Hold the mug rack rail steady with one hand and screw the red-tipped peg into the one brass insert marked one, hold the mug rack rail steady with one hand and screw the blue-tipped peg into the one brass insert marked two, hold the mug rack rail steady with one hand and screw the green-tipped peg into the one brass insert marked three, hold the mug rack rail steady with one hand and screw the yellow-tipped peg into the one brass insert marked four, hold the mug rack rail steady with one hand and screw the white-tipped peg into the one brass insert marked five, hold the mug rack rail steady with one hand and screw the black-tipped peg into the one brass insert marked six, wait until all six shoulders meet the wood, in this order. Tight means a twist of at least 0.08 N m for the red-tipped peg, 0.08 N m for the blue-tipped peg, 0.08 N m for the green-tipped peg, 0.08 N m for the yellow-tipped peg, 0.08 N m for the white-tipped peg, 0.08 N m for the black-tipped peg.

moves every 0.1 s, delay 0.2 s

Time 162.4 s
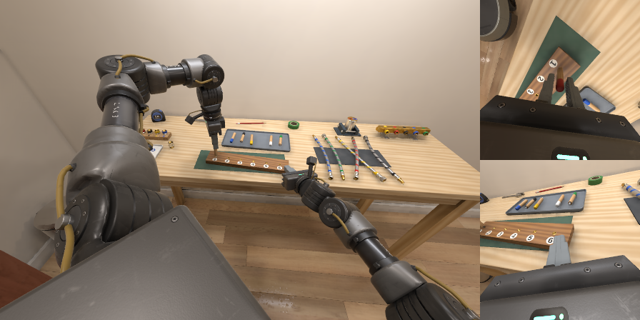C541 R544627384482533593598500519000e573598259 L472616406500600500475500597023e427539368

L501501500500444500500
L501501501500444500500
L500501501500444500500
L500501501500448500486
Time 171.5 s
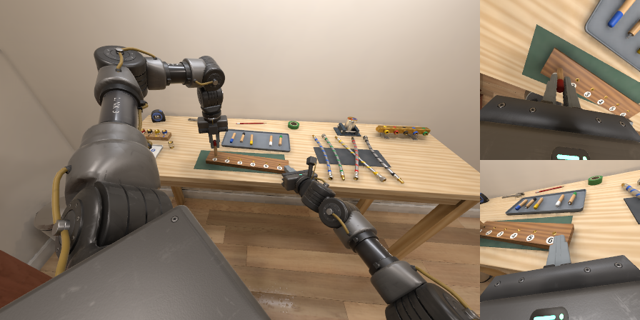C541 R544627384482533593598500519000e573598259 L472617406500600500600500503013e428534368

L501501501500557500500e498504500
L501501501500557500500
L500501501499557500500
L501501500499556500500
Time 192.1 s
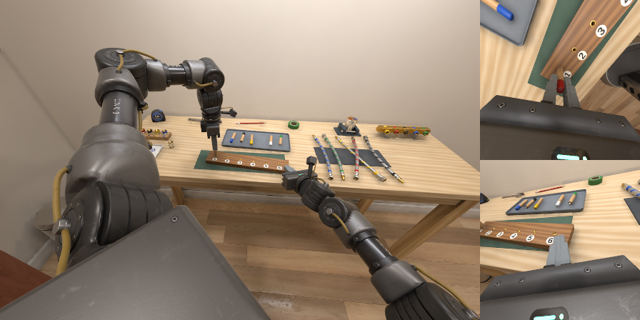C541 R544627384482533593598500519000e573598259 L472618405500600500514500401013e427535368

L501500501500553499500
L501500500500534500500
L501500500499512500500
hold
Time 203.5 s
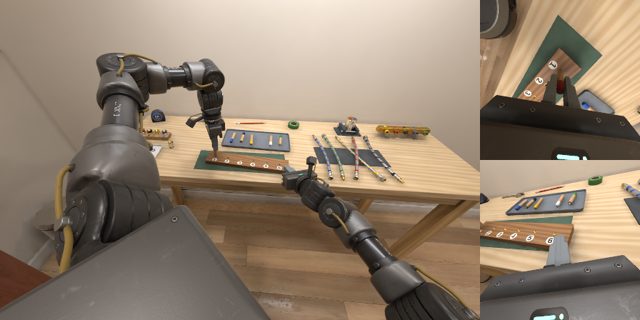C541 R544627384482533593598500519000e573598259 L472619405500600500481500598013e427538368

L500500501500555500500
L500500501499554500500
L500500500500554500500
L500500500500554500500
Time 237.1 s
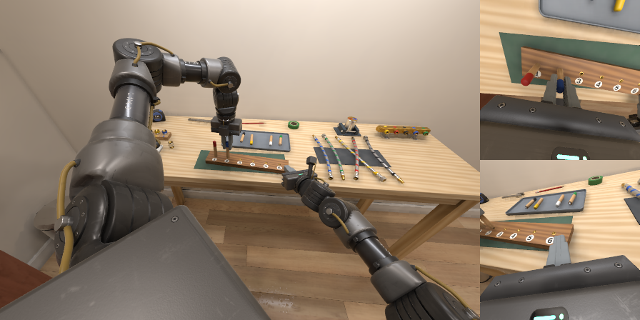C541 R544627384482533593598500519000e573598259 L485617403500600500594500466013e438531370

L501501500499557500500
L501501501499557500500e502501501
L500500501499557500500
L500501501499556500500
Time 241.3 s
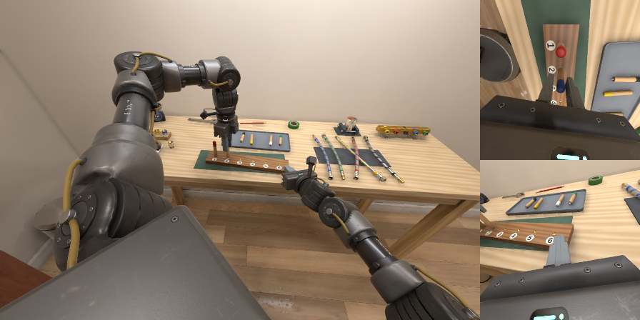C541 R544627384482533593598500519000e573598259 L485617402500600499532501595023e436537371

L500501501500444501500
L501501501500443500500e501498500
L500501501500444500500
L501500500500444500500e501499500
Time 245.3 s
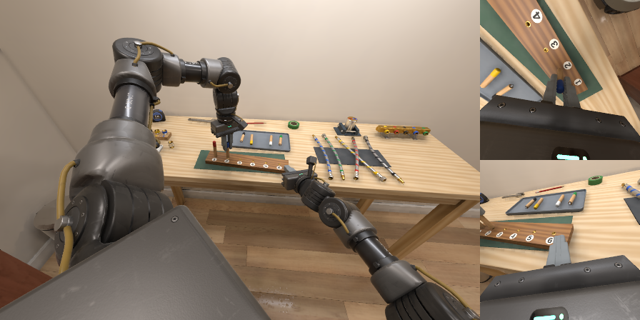C541 R544627384482533593598500519000e573597259 L485617402500600500414500449013e438531370

L500501501499499500514
L500501501499495500510
L500501501499476500500
L500501501500456500500
L500501501500446500500e500503501
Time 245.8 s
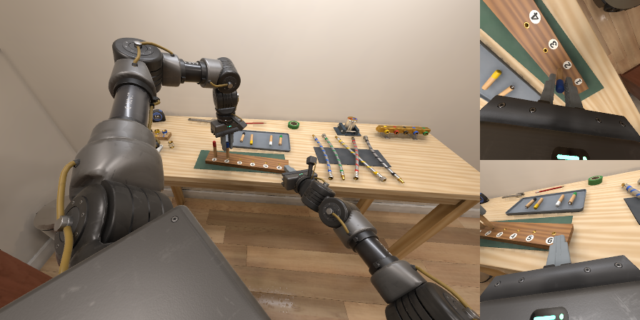C541 R544627384482533593598500519000e573598259 L485617402500600500415500448026e437531370

L500501500500444501500
L501500500500444501500
L501500501500444500500
L500501501500443500500
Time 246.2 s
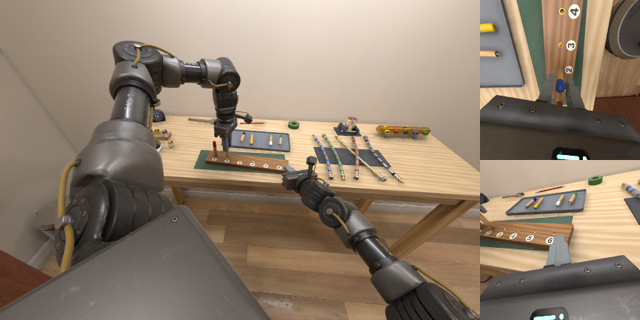C541 R544627384482533593598500519000e573598259 L485617402500600499471499404023e437533370

L500501501500443500500e498502500
L501501501500444501500
L501500501500444501500
L501501500500444501500
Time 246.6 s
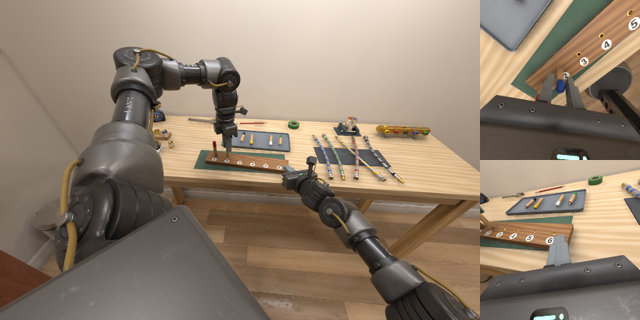C541 R544627384482533593598500519000e573598259 L485617402500600499550499414023e436535370

L500501500500444500500
L500501501500444500500e498503500
L500501501500443501500
L501501501500443501500e502497500
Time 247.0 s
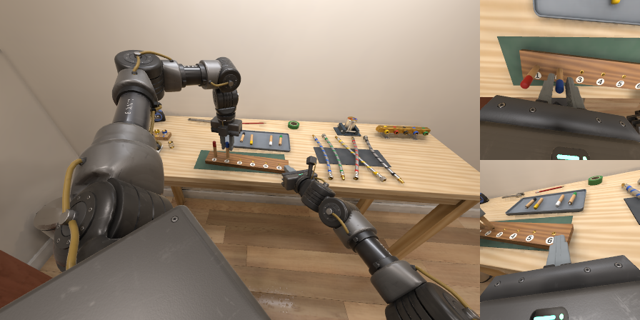C541 R544627384482533593598500519000e573598259 L485617402500600499595500469023e436537371

L501501500500443501500
L501500500500444500500e500499500
L500501500500444501500
L500501501500443501500
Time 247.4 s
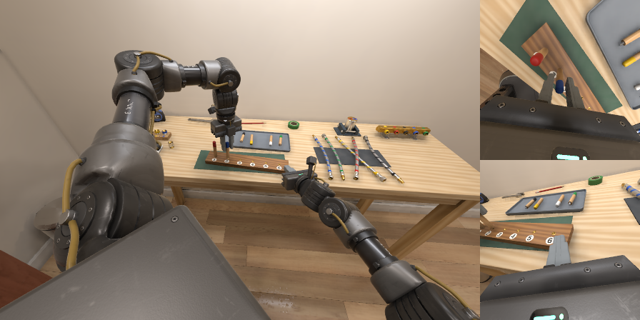C541 R544627384482533593598500519000e573598259 L485618402500600499587501549023e436537371

L500501501500443500500e499498499
L500501501500444500500
L501500501500444501500
L500501501500443501500e501503501
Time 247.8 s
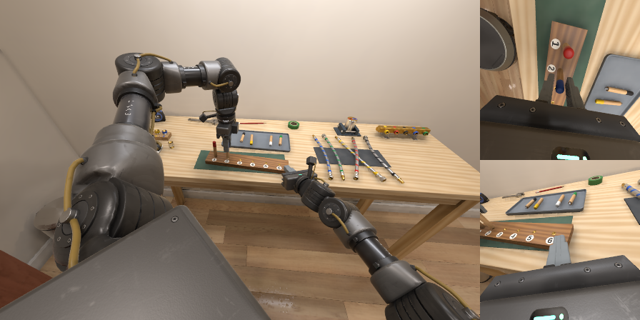C541 R544627384482533593598500519000e573598259 L485618402500600499522501597023e436538371

L501501501500443500500e499496499
L500500500500443500500
L501500500500444500500
L500501501500445501500e499502500
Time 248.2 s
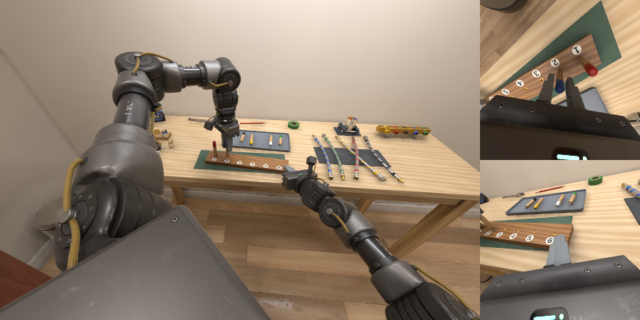C541 R544627384482533593598500519000e573597259 L485618402500600499435500576023e436537371

L500501501500448501493
L501501501500466500500
L501501501500490500500
L500501501500520500500
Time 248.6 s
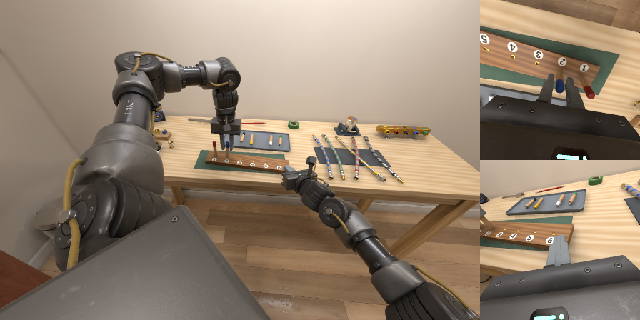C541 R544627384482533593598500519000e573598259 L485617402500600499401500515023e436538371

L500501500500544500494e500495499
L500501500500555500500
L500501500499557500495
L500501501499556500500
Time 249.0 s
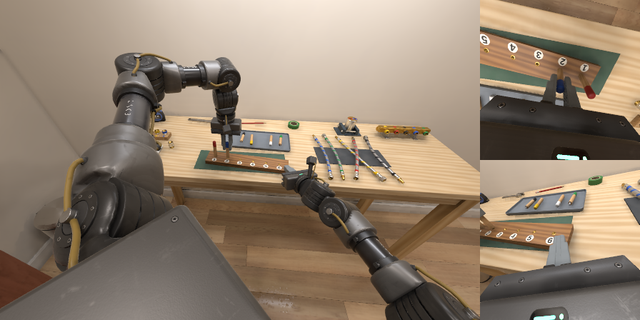C541 R544627384482533593598500519000e573598259 L485617402500600500403500525013e436538371

L500501501500557500495e501494499
L500501501500556500504
L500501501499556500500
L500501501499557499500
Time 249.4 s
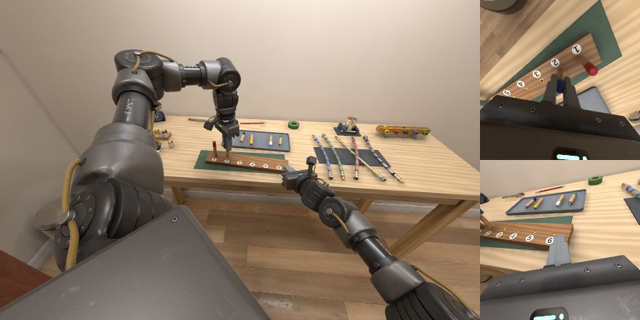C541 R544627384482533593598500519000e573598259 L485618402500600500454500589013e436536371

L500501501499556499500e501495499
L500501501499557500500
L500501501500556500500
L500501501499557500500e503493499
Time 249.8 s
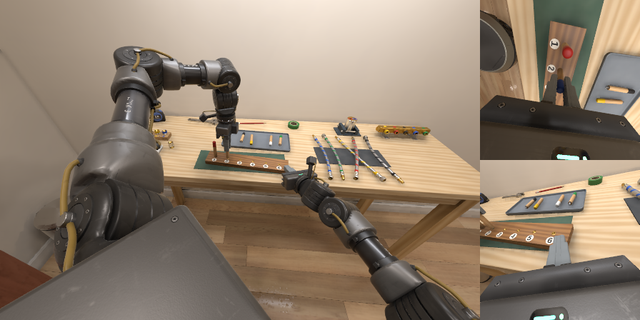C541 R544627384482533593598500519000e573598259 L485618402500600500525500597013e437534370

L500501501499557500500
L500501501499556500500
L500501501499556500500e500501500
L500501501499557500500
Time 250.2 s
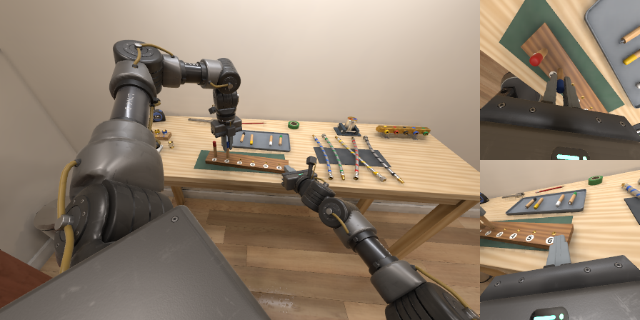C541 R544627384482533593598500519000e573598259 L485618402500600500593500537013e437532370

L500501501499557500500
L500501501499556500500e501502501
L500501501499556500500
L501501501499557500500
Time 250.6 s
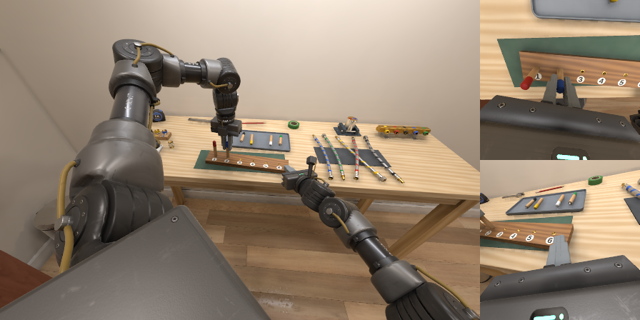C541 R544627384482533593598500519000e573597259 L485617402500600500590500456013e437532370

L501501500500556500500
L501501500499556500500
L501501501499557500500
L501501501499557499500e498502500
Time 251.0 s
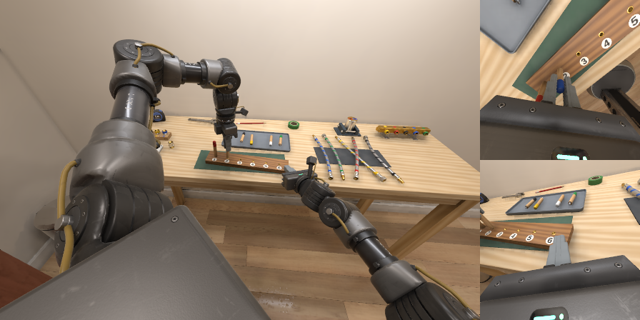C541 R544627384482533593598500519000e573598259 L485618402500600500529500404013e437532370

L501501500499557500500
L501501500499556500500
L501501500499553499500
L501501500499533500500
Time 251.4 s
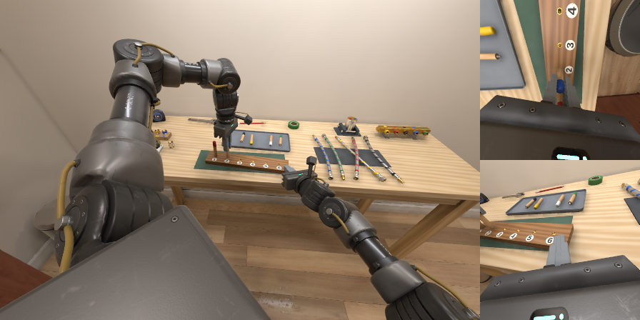C541 R544627384482533593598500519000e573598259 L485618402499600500448500414013e438531370

hold
hold
L501501500499500500500
hold
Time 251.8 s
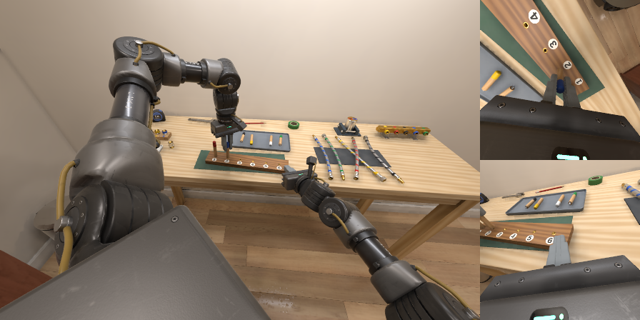C541 R544627384482533593598500519000e573598259 L485618402500600500413500450013e438531369

hold
L501501500499499500515
L501501500499495500510
L501501500500476500500
L500501501500455500500
L500500501500445500500
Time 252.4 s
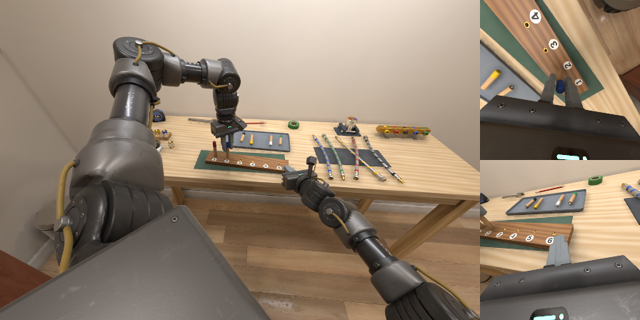C541 R544627384482533593598500519000e573598259 L485618402500600500416500445023e438531369

L500501501499443501500
L500501501500443501500
L500501501500444500500
L500501500500444500500e498503500
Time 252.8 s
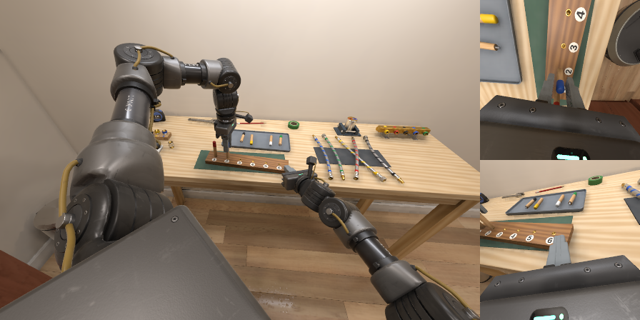C541 R544627384482533593598500519000e573598259 L485618402500600499471499404023e437533370

L500501500500444500500
L501500501500444501500
L501501501500444501500
L501501501500444501500
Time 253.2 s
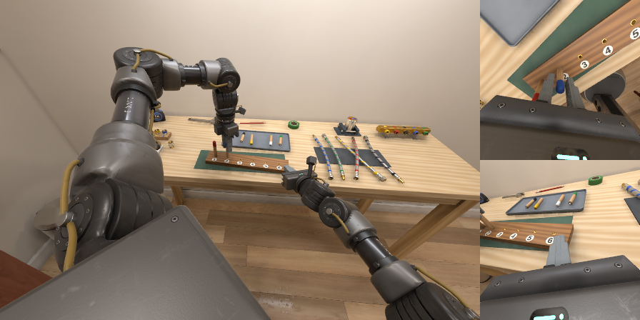C541 R544627384482533593598500519000e573598259 L485618402500600499559499420023e436535370

L500501500500444500500e498502500
L500501500500444500500
L500500501500444501500
L500501501500444501500e501499500
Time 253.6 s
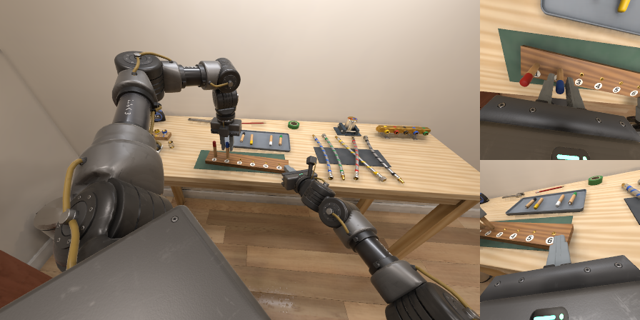C541 R544627384482533593598500519000e573598259 L485618402500600499599500489023e436537371

L501501501500443501500
L501500500500444500500e501498500
L500501500500444500500
L500501501500444500500e500500500
